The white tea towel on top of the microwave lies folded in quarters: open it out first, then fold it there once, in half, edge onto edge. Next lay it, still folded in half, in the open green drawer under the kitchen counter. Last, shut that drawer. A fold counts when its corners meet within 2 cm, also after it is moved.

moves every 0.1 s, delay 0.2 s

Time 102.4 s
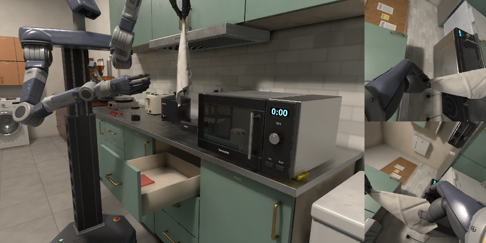C511 R460501497581475553555503417036t515521625i521572625m504573626r488573622l473575609e333543501 L501438516527584547406511534000t515461626i520449626m504452626r488453622l472451610e431459532

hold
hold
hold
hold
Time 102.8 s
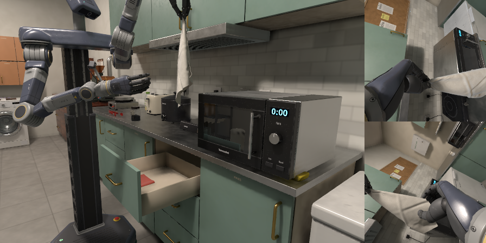C511 R460501497581475553555503417036t515521625i521572625m504573626r488573622l473575609e333543501 L501438516527584547406511534000t515461626i520449626m504452626r488453622l472451610e431459532

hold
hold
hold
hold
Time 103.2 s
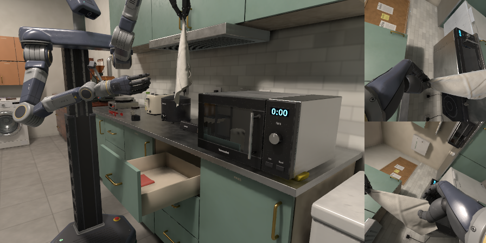C511 R460501497581475553555503417036t515521625i521572625m504573626r488573622l473575609e333543501 L501438516527584547406511534000t515461626i520449626m504452626r488453622l472451610e431459532

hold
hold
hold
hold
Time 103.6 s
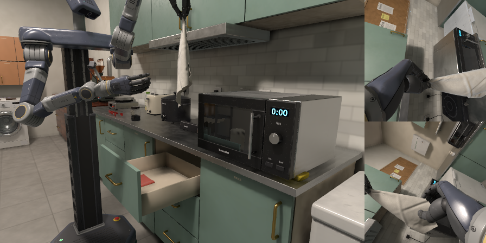C511 R460501497581475553555503417036t515521625i521572625m504573626r488573622l473575609e333543501 L501438516527584547406511534000t515461626i520449626m504452626r488453622l472451610e431459532

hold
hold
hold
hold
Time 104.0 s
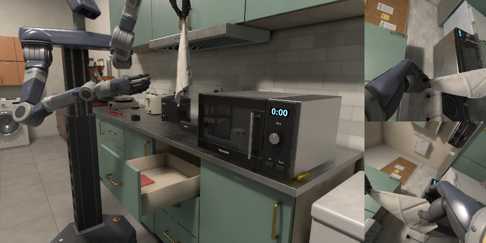C511 R460501497581475553555503417036t515521625i521572625m504573626r488573622l473575609e333543501 L501438516527584547406511534000t515461626i520449626m504452626r488453622l472451610e431459532

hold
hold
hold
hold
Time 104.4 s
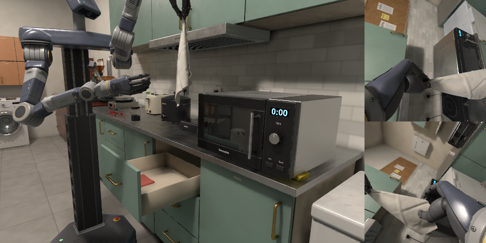C511 R460501497581475553555503417036t515521625i521572625m504573626r488573622l473575609e333543501 L501438516527584547406511534000t515461626i520449626m504452626r488453622l472451610e431459532

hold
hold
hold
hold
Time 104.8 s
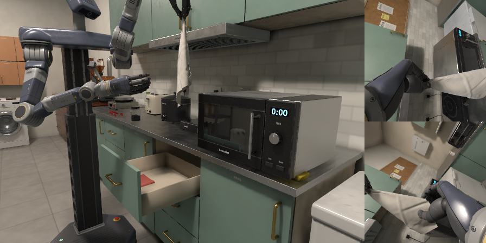C511 R460501497581475553555503417036t515521625i521572625m504573626r488573622l473575609e333543501 L501438516527584547406511534000t515461626i520449626m504452626r488453622l472451610e431459532

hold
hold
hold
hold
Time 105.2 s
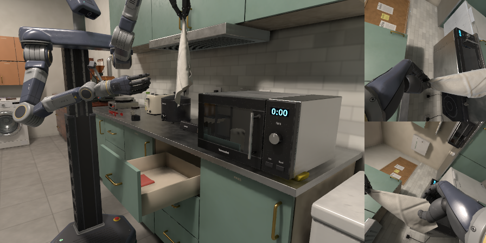C511 R460501497581475553555503417036t515521625i521572625m504573626r488573622l473575609e333543501 L501438516527584547406511534000t515461626i520449626m504452626r488453622l472451610e431459532

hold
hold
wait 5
R497500501492502500500 L498500502500503500500
R494501501484504499500 L497500502499507499500e492505496
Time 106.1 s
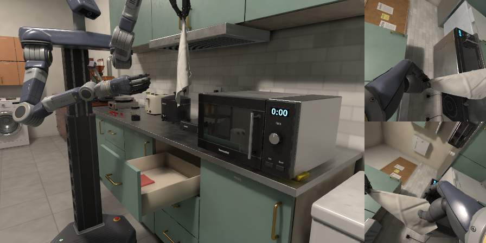C511 R460501497581475553555503417036t515521625i521572625m504573626r488573622l473575609e333543501 L501438516527584547406511534000t515461626i520449626m504452626r488453622l472451610e431459532

R491502502479505498500 L497500502499509498500
R490503502477505497500 L496499502499509498500
R491503501475505497500 L496500501499510498500
R491504501474506498500 L497500501499512499500
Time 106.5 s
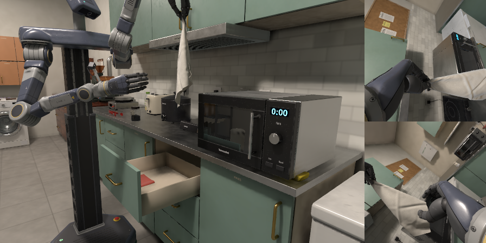C511 R458502498584487552550481415036t515521625i521572625m504573626r488573622l473575609e330542500 L500438516533584543411513543000t515461626i520449626m504452626r488453622l472451610e428461531

R491504502472506497500 L497500502499512499500
R491504504471506497500 L497501503499512498500
R490505504469507497500 L496501503499513498500
R490505504468507497500 L496500502498514498500
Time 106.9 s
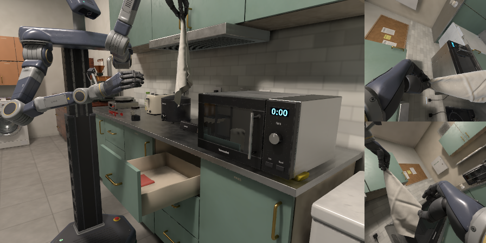C511 R454505497589504546541445427036t515521625i521572625m504573626r488573622l473575609e325540497 L499438516541584535420516558000t515461626i520449626m504452626r488453622l472451610e425464529

R491505504467507497500 L496500502498514498500
R493505505466507496500 L497501503499515498500
R494506505466507496500 L497501503499515498500
R495507506466508497500e497503503 L497500503498515498500e492499499
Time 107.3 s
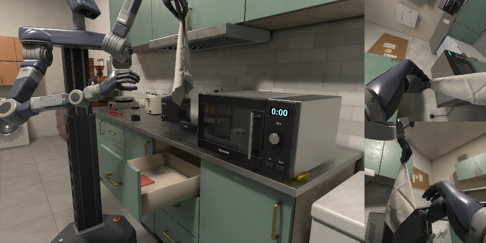C511 R450508498594519530530414459036t515521625i521572625m504573626r488573622l473575609e320539496 L498439516551583523435520573000t515461626i520449626m504452626r488453622l472451610e422466528

R496507506466509495500e499507509 L497500503498515498500
R497507507466509492500e502508513 L496500503498515497500
R500508507466509489500e506510517 L496501503498515497500
R502510508466510487500e510512519 L497501502499515498500
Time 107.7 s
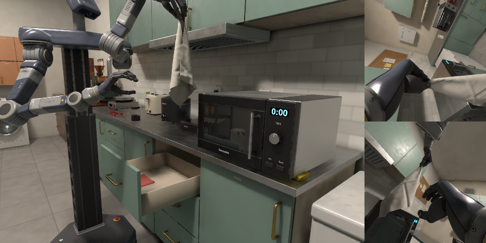C511 R448511499598521506521402505036t515521625i521572625m504573626r488573622l473575609e318541498 L497439516557582508455523586000t515461626i520449626m504452626r488453622l472451610e419465528

R503510508467510487500 L498501502499515498500
R504509508468510487500 L498501503498515498500
R505509508469510487500 L498501503498514498500
R506509507469510487500 L498501503499514498500
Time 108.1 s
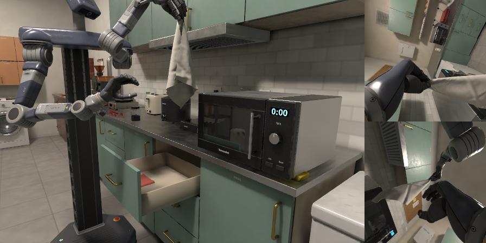C511 R449515501599499485507415552036t515521625i521572625m504573626r488573622l473575609e322545506 L496439516561579492477527593000t515461626i520449626m504452626r488453622l472451610e418463529

R506509506470509488500 L497500503499513498500
R507508506472509489500 L497500502499513499500
R507508505473509489500 L498501502499512499500
R507507505474508489500 L498500502499512498500e504491503
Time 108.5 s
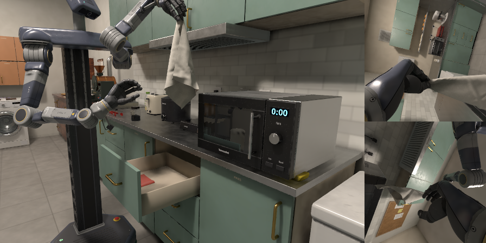C511 R452518504593471478503446584036t515521625i521572625m504573626r488573622l473575609e328546508 L496440516560577478498529596000t515461626i520449626m504452626r488453622l472451610e420460529

R507506505476507490500 L498500503499511498500
R506506505478507491500 L498500502499510499500
R505505504480507492500 L498500502499509499500
R505504503483506493500 L498500502499507499500e509499502
